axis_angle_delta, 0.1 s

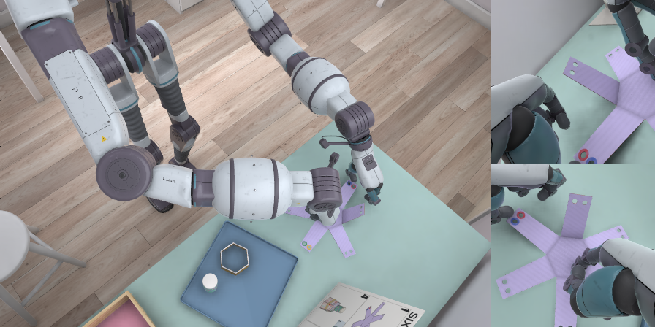R 688 70 857, -57 -2 -82, 79 25 -56, 0, tips 44 96 117, 39 135 150, 7 50 80. L 763 258 819, 11 10 -99, -97 24 -8, 30, tips 23 -23 134, 24 -92 135, 9 -54 93. Base. Camera 853 -400 1932, -31 35 -88, 68 73 6

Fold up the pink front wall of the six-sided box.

right position: -0.2 -0.1 -0.5; rotation: -0.37 0.90 0.22 1.5; thumb: 0.0 0.1 0.0; index: 0.2 0.2 -0.1; middle: 0.0 0.0 0.0
left position: 0.2 -1.2 2.1; rotation: -0.82 -0.58 0.00 6.6; gripper: 2.9; thumb: 0.4 -0.1 -0.1; index: 0.0 0.0 0.0; middle: 0.0 0.0 0.0
base: 0.0 0.0 0.0
